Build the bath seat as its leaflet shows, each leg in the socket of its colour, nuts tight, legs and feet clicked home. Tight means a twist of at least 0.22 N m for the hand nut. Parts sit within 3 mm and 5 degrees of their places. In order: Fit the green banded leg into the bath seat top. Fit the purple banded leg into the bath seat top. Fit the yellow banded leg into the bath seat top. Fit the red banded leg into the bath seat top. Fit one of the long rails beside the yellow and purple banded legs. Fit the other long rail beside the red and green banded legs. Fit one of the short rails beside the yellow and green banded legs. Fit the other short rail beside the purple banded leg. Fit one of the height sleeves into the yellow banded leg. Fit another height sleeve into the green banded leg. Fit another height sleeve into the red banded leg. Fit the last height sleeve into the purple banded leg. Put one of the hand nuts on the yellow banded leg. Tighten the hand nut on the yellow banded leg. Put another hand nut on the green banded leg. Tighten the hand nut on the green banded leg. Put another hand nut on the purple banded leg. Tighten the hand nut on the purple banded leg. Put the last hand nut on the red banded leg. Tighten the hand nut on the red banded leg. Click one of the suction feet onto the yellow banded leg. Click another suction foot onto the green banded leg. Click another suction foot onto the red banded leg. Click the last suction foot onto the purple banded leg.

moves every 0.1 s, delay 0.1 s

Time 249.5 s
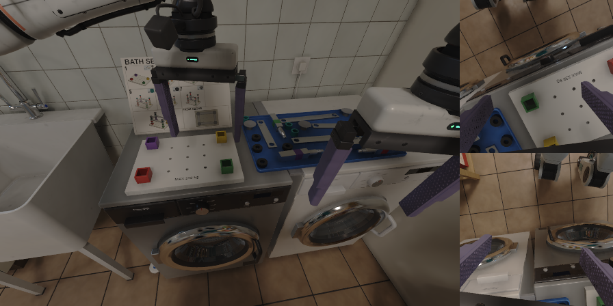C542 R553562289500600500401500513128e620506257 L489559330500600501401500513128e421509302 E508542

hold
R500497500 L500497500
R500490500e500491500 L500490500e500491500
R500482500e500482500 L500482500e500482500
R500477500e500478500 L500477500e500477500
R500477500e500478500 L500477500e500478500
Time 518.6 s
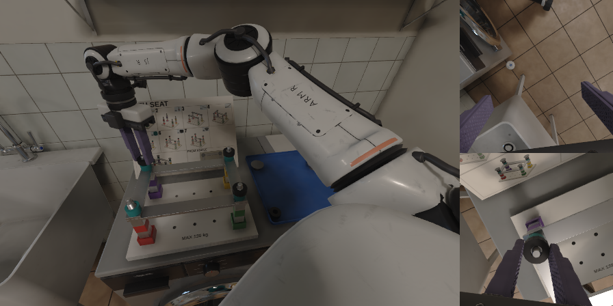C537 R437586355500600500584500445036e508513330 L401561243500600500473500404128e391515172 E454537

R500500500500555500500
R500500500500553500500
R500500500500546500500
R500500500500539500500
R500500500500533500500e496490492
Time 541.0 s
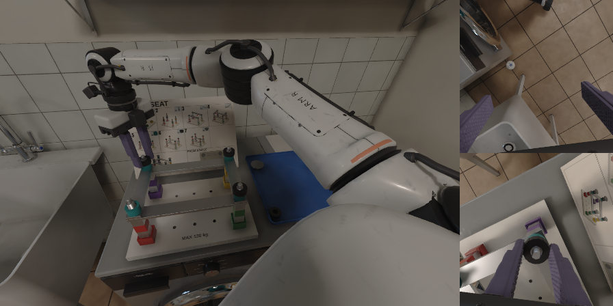C537 R437587355500600500558500581036e509518333 L401561243499600500473500404128e391515172 E454537

R500500500500554500500
R500500500499554500500
R500500500499554500500
R500500500500554500500
R500500500500554500500
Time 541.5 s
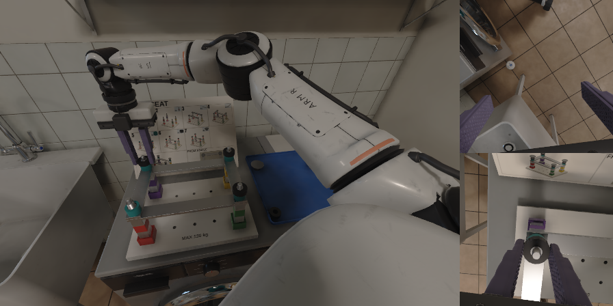C537 R437587355500600500600500493036e509515331 L401561243499600500473500404128e391515172 E454537

R500500500500554500500
R500500500500554500500
R500500500500554500500e498493496
R500500500500554500500
R500500500500539500500
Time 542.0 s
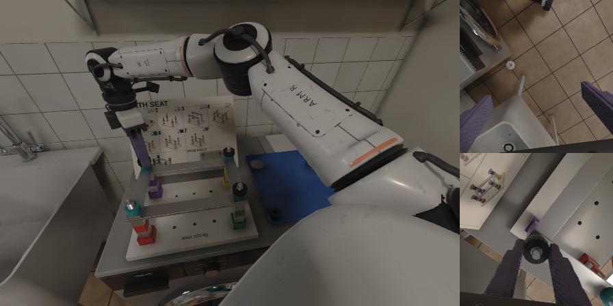C537 R437587355500600500546500411037e508512330 L401561243500600500473500404128e391515172 E454537

R500500500500517500500
R500500500
hold
hold
R500500500500507500500
R500500500500515500500
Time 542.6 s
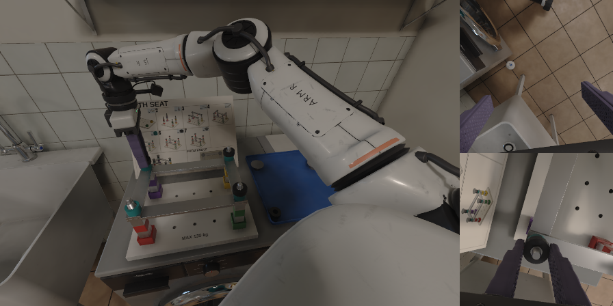C537 R437587355500600500532500405036e508512329 L401560243499600500473500404128e391515172 E454537

R500500500500514500500
hold
hold
R500500500500511500500
R500500500500519500500
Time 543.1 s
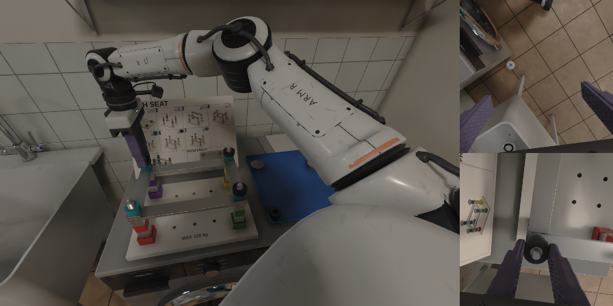C537 R437587355500600500515500401034e508511329 L401560243499600500473500404128e391515172 E454537

R500500500500515500500
hold
hold
R500500500500502500512
hold
hold
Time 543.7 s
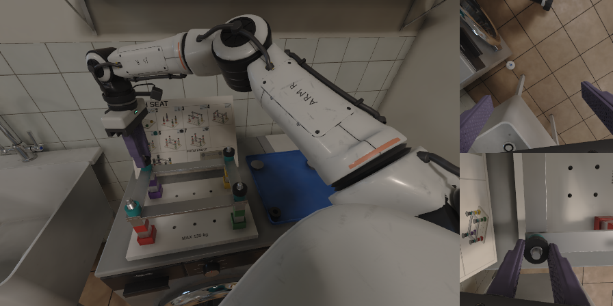C537 R437587355500600500500500400034e508511329 L401560243499600500473500404128e391515172 E454537

hold
hold
hold
R500498500
R500487500
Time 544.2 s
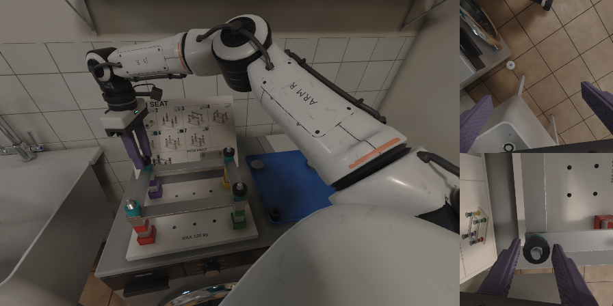C537 R437587355500600500498500400046e508511329 L401560243499600500473500404128e391515172 E454537

R502475499500499500500
R513470497500494500500
R525473496500488500500
R532482495500484500500
R535491494499482499500
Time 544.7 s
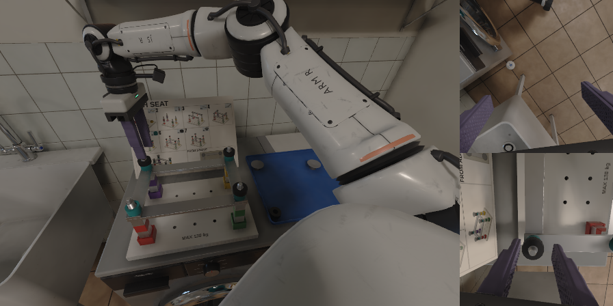C537 R446574353499600501514501401046e519503331 L401560243500600500473500404128e391515172 E454537

R534496494499481499500
R532498495500481499500
R530499495500481499500
R528500495499481500500e529497504
R527500496499481500500
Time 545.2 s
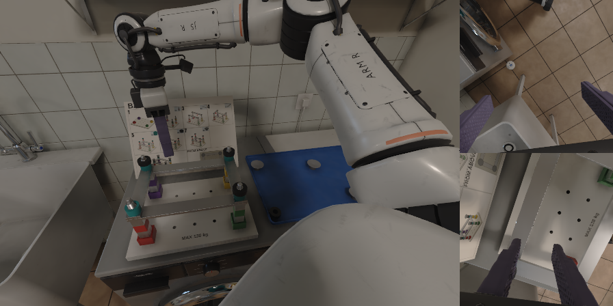C537 R462572350500600500545500411046e537500335 L401560243500600500473500404128e391515172 E454537

R526501495500482499500
R525502495500482499500e526510508
R524502496500481500500e526514509
R524502497500481500500
R524503496500481499500
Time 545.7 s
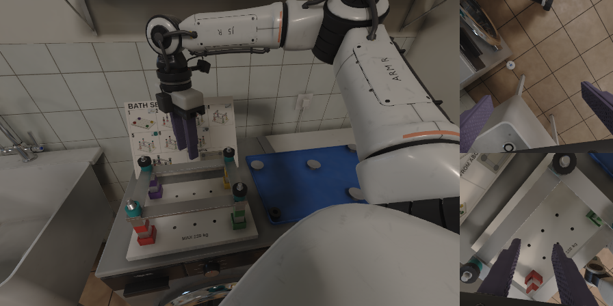C537 R477574348499600500576501435046e552504338 L401561243500600500473500404128e391515172 E454537

R523503495499482499500
R522503496499482500500
R523503497500481500500
R523504496500481499500
R522504496500482499500
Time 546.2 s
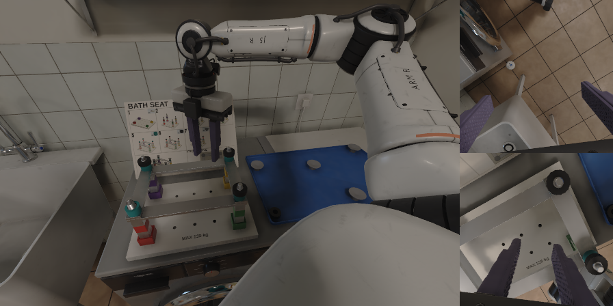C537 R489575346500600500593500463046e565509338 L401561243500600500473500404128e391515172 E454537

R521505496500482500500
R522505496500481500500
R522505496500481500500
R521506497500481499500
R521507496500481499500
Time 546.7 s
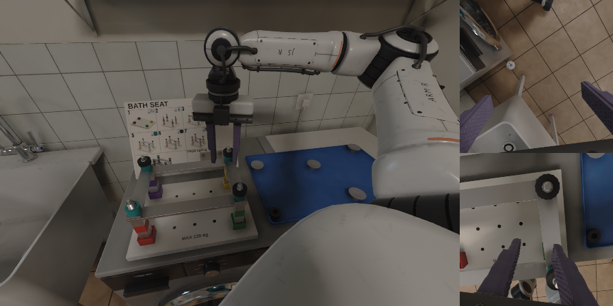C537 R501578344499600500600501498046e577517337 L401561243500600500473500404128e391515172 E454537

R522507496500482500500
R522507496499482500500
R521508497499481499500
R521510497500481499500
R521511496500482500500
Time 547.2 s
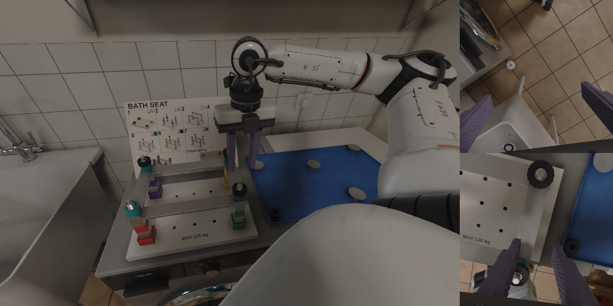C537 R512582342500600500594500534046e588526334 L401561243500600500473500404128e391515172 E454537

R522511496500482500500
R522512496500481500500
R522513496500481499500
R521514497500481499500
R521516496500481500500
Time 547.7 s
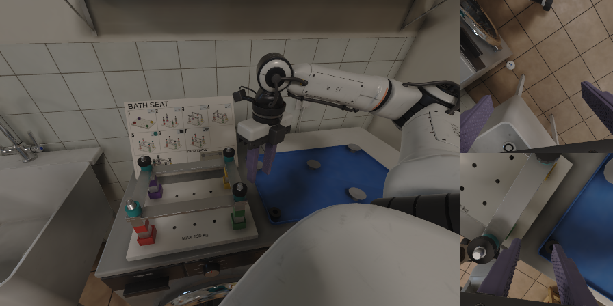C537 R524589340500600500576500565046e598537328 L401561243500600500473500404128e391515172 E454537

R520519496500481500500
R520521497500482500500
R519525497500482500500
R517528497500482499500
R513529498500483499500
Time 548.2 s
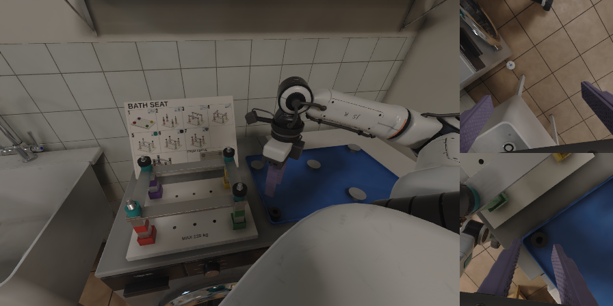C537 R535601338500600500549500587046e607548318 L401561243500600500473500404128e391515172 E454537

R510529498500485500500
R506526499500488500500
R503521499500491500500e504495496
R501512500
hold
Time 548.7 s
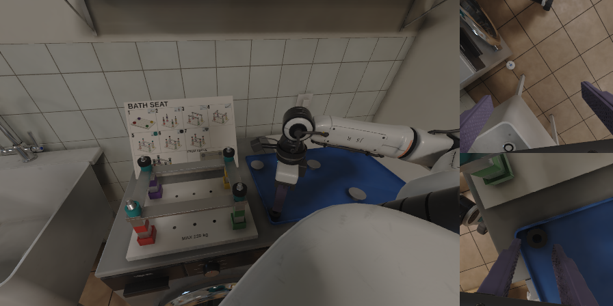C537 R539614337500600500527500596046e610549314 L401561243500600500473500404128e391515172 E454537

hold
R500502500500494500496
R500504501500488500500
R500505501500487500500
R499505501500487500500
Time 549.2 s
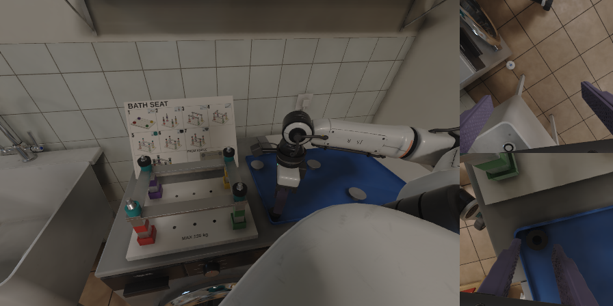C537 R539616337500600500516500599046e610548314 L401561243499600500473500404128e391515172 E454537

R500505501500486500500
R500506500500487500500
R500506500500492501500
R500507500
R500511500
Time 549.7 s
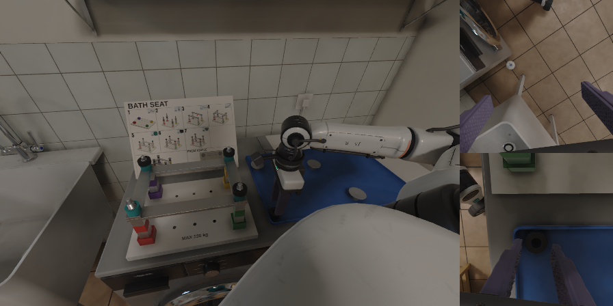C537 R539619338500600500496500600042e610548314 L401561243499600500473500404128e391515172 E454537

R500514500
R500513500
R500510500
R500506500
R500504500
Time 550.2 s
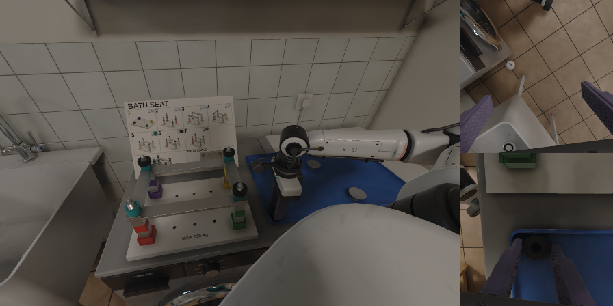C537 R539625338500600500496500600042e610547315 L401561243499600500473500404128e391515172 E454537

hold
hold
hold
R500500500501500500460
hold
hold
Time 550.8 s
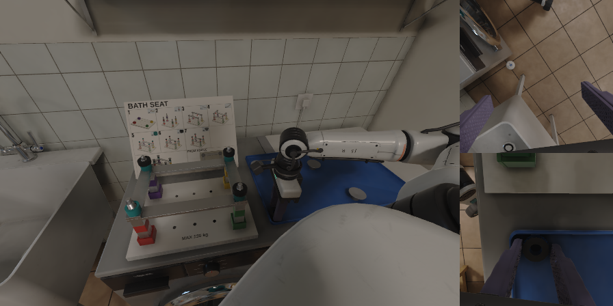C537 R539626338500600500496500600042e610547314 L401561243499600500473500404128e391515172 E454537

hold
hold
hold
R500493500
R500482500
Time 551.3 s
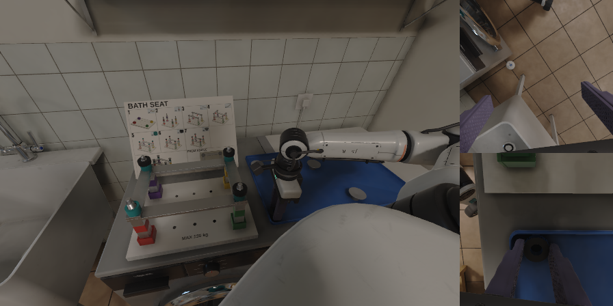C537 R539626338500600500496500600036e610547314 L401561243499600500473500404128e391515172 E454537

R499469499499499500500
R498459499499496499500
R495454499500493499500
R491451498500491500500
R486451497500489499500
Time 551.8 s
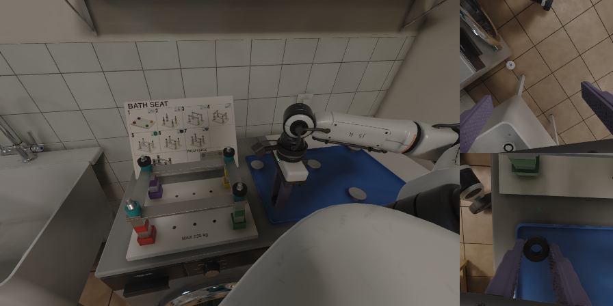C537 R537605337499600501489499599036e609546316 L401561243499600500473500404128e391515172 E454537

R481453495499488499500
R476455494499487500500
R471458493500486500500
R467462492500485500500
R463465492499485500500
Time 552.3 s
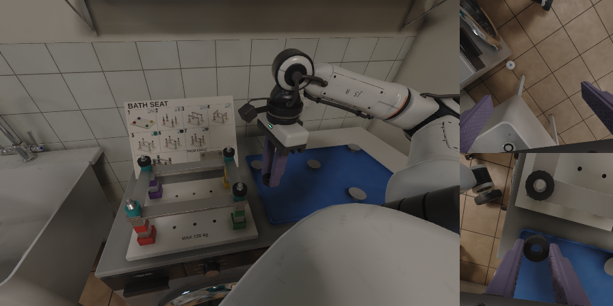C537 R525581334500600501466499594036e595534330 L401561243499600500473500404128e391515172 E454537

R460469491499484500500e460466521
R457473490500484500500e459465517
R455477490500484501500e457469513
R454481489500484501500e456473510
R452484489500484501500
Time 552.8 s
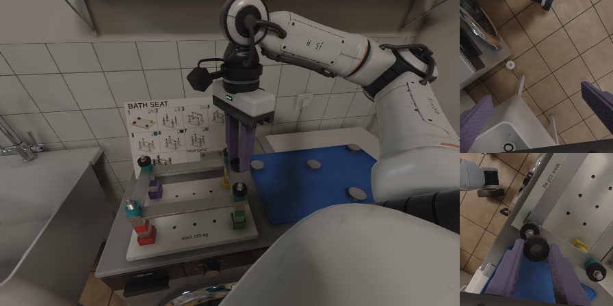C537 R502565329501600500439501579036e571516339 L401561243499600500473500404128e391515172 E454537

R451487489500484501500
R451491489500485501500
R451495489500485501500
R450498488500486501500
R450501488500486501500e453491493
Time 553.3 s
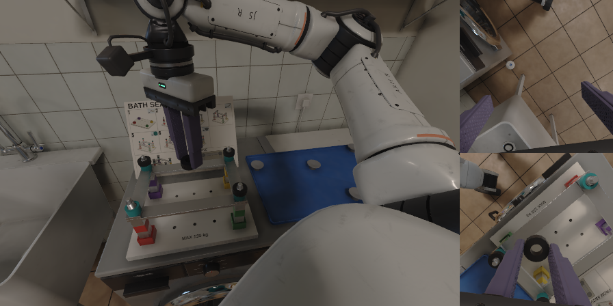C537 R475560323501600499419501558036e543509340 L401561243499600500473500404128e391515172 E454537

R451506489500487501500
R452511490501489501500
R457516491501490501500
R465520493500492501500
R475522495500494501500
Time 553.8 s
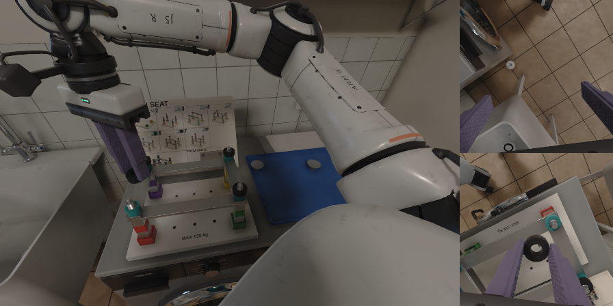C537 R448567316501600499407501537036e520509335 L401561243499600500473500404128e391515172 E454537

R487522498500496501500
R494516500500498501500
R499507501
R500502500
hold
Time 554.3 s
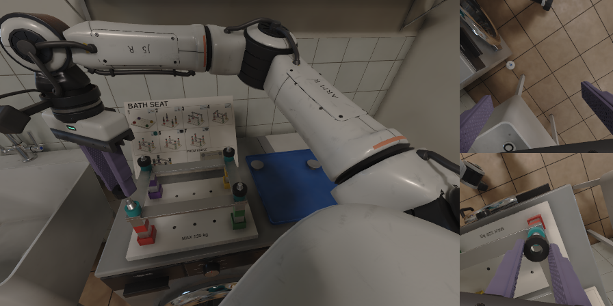C537 R444573315500600500406500534036e517513335 L401561243499600500473500404128e391515172 E454537

hold
R500508500
R500516500
R500517500
R500513500
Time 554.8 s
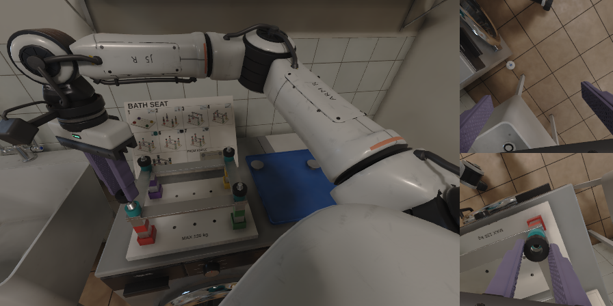C537 R444579315500600500406500534036e517515335 L401561243500600500473500404128e391515172 E454537

R501510500
R500509500
R500507500
R500506500501504500500e500498499
R500503500501522500500e501494498
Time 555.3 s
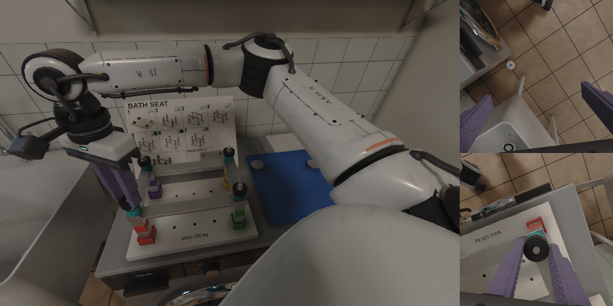C537 R445583315500600500407500536036e517516336 L401561243500600500473500404128e391515172 E454537

R500500500500541500500
R500500500500550500500
R500500500500552500500
R500500500500552500500
R500500500500552500500e501490497
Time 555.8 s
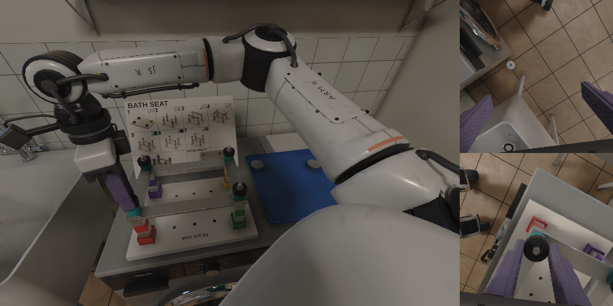C537 R445583315500600500469500595036e517513335 L401560243499600500473500404128e391515172 E454537

R500500500500552500500
R500500500500552500500
R500500500500552500500
R500500500500552500500e500489495
R499500500500552500500
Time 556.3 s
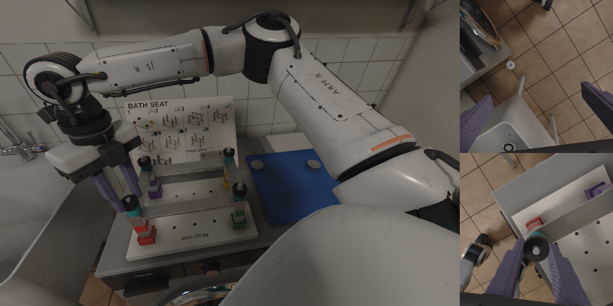C537 R445584315500600500562500578036e517508333 L401561243499600500473500404128e391515172 E454537

R500500500500552500500
R500500501500552500500
R500500501500552500500
R500500501500553500500e499488492
R500500501500552500500
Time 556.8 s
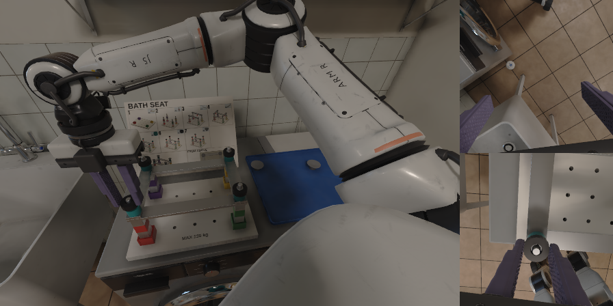C537 R444584315500600500600500491036e517502330 L401561243500600500473500404128e391515172 E454537

R500500501500552500500
R500500501500552500500
R500500501500552500500
R500500501500551499500
R500500500500542499500e495484485
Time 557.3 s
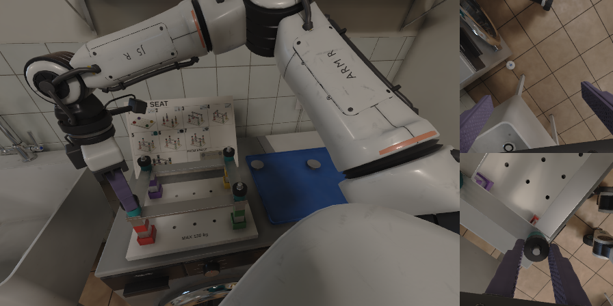C537 R444584315500600500548500412036e517496326 L401560243499600500473500404128e391515172 E454537

R500501499500532499500e490468467
R500501499500528499500e485460450
R499499501500523499500e485472456
R499499502500512499500
hold
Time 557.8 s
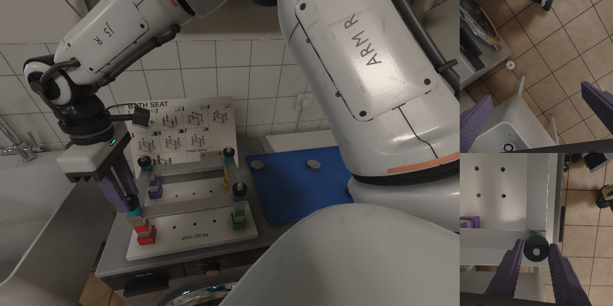C537 R445584316501600499504499400036e511483308 L401561243500600500473500404128e391515172 E454537

hold
hold
R499499501500500501510
R499499501500500501508
hold
hold
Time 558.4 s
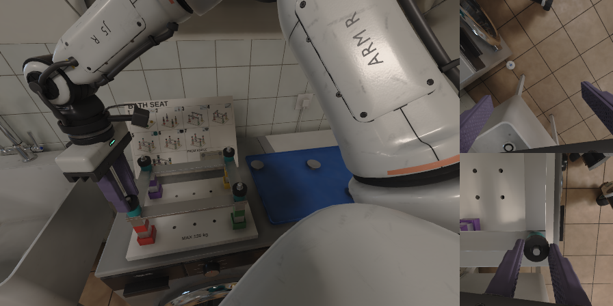C537 R444584315500600499503499400036e511483308 L401561243499600500473500404128e391515172 E454537

hold
hold
R501501499501492500500
R501501499501473500500
R501501499500456500500
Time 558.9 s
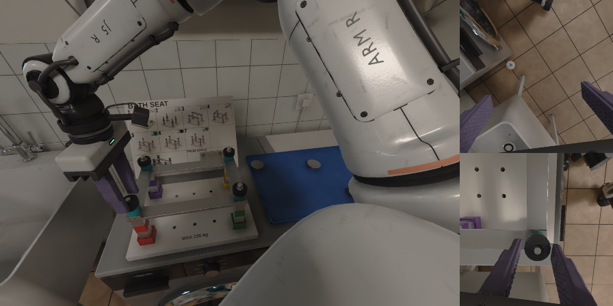C537 R444584316500600500513500401044e512484310 L401561243499600500473500404128e391515172 E454537

R501501499500449500500e509519530
R500501500500448500500e511530539
R499500502500449500500
R499500502500449500500
R500500499500448500500
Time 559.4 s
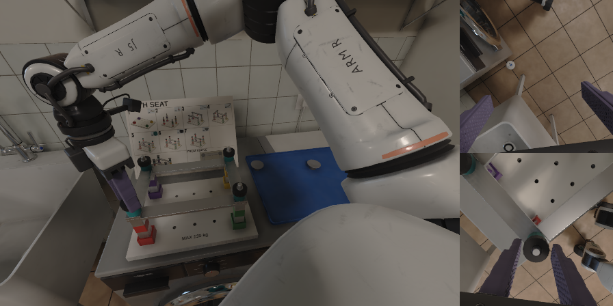C537 R444584315500600500589500454044e516495324 L401561243499600500473500404128e391515172 E454537

R500501499500448501500
R500501500500449501500
R500501500500449500500
R500501499500448500500
R500500500500448500500
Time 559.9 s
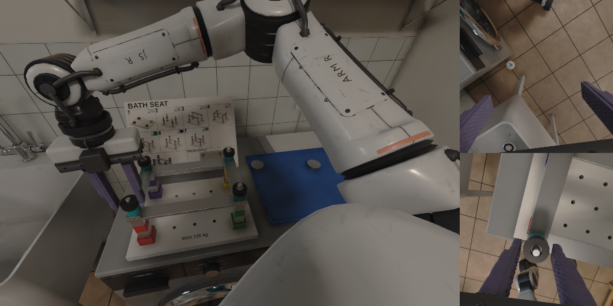C537 R444584315500600500588500548044e517502330 L401561243499600500473500404128e391515172 E454537

R500500500500448500500
R500501500500449500500
R500501500500449500500e501508504
R500500500500448500500
R500500500500448500500
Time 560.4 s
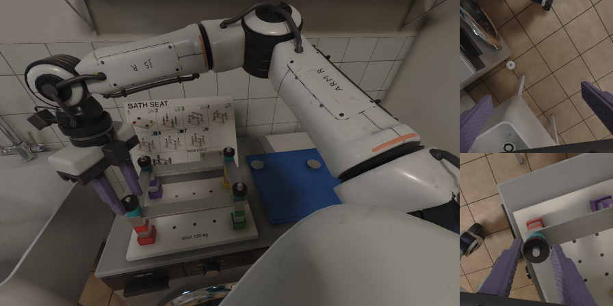C537 R444584316500600500499500600044e517508333 L401560243500600500473500404128e391515172 E454537

R500501500500448500500
R500501500500449500500e500508504
R500500500500449500500
R501500500500448500500
R500501500500448500500
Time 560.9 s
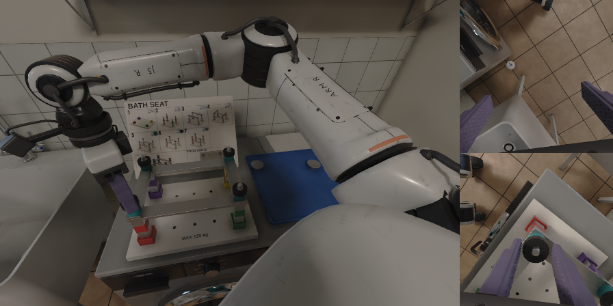C537 R445585316500600500422500563044e517513335 L401561243499600500473500404128e391515172 E454537

R500501499500448500500e499506502
R500500500500448500500
R500500500500449500500
R500501500500449500500
R500501500500448500500e499505501
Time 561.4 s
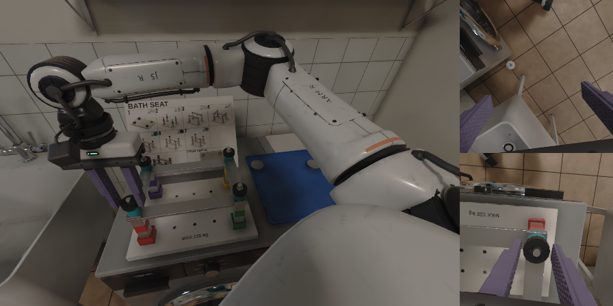C537 R444585315500600500408500461044e517517336 L401561243499600500473500404128e391515172 E454537

R500501500500448500500
R500500500500448500500
R500500500500448500500
R500500500500449500500
R500500500501457500500e499502500
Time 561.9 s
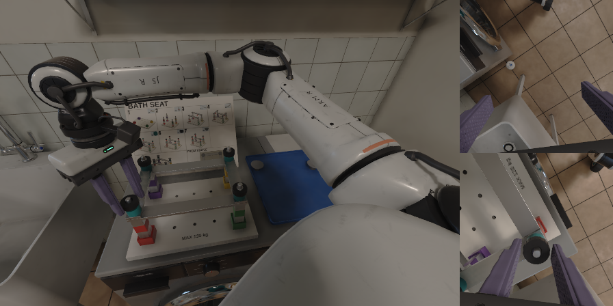C537 R444585315500600500472500404044e516521337 L401561243500600500473500404128e391515172 E454537

R500501500501476500500
hold
R500500500
hold
R500500500500501500487
